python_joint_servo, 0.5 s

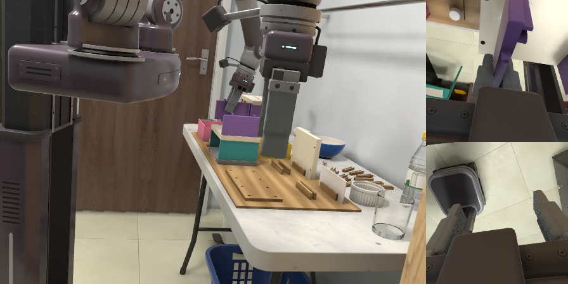R joints 38 15 25 104 0 36 -38, 344 -407 1021, 0 0 -100, 0 -100 0, 94. L joints 52 44 21 83 -14 47 -26, 267 516 911, -30 -8 -95, 26 -97 0, 14. Torso joints 766. Base. Camera 299 -908 1124, -5 97 -23, 99 8 11
right.servo_j([0.658, 0.261, 0.431, 1.814, -0.001, 0.636, -0.658])
right.gripper.move(0.094)
left.servo_j([0.903, 0.775, 0.364, 1.457, -0.252, 0.818, -0.445])
left.gripper.move(0.014)
torso.move(0.766)
base.move(0.000, 0.000, 0.000)

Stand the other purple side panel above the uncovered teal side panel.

left.servo_j([0.946, 0.857, 0.344, 1.375, -0.265, 0.831, -0.480])
left.gripper.move(0.000)
